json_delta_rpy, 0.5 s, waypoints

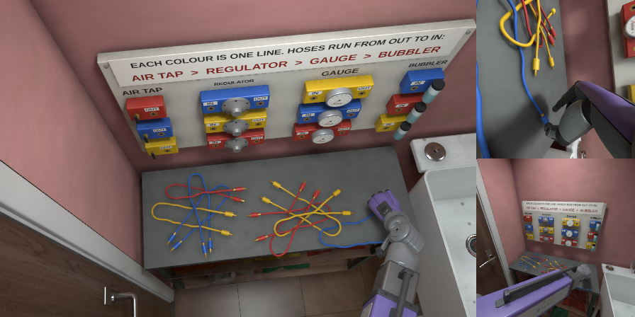R 582 -392 44, 16 -53 -83, 93 38 -6, 10, tips 15 27 122, 15 67 123, 7 37 87, -9 32 78, -19 32 71. Base. Camera 327 128 1277, 38 -9 -92, -24 -97 0

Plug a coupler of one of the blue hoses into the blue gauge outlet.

{"arm": {"position": {"x": 10.2, "y": -17.5, "z": -38.9}, "rotation": {"roll": -0.1, "pitch": 0.0, "yaw": -0.4}, "grip": 0.11, "thumb": {"thumb_x": -0.1, "thumb_y": 0.1, "thumb_z": 0.0}, "index": {"index_x": -0.5, "index_y": 0.0, "index_z": 0.1}, "middle": {"middle_x": 0.0, "middle_y": 0.0, "middle_z": -0.1}, "ring": {"ring_x": -0.1, "ring_y": -0.1, "ring_z": -0.4}, "little": {"little_x": 0.6, "little_y": 0.6, "little_z": 0.7}}, "base": {"forward": -0.1, "left": 0.1, "turn_left": 0.0}}
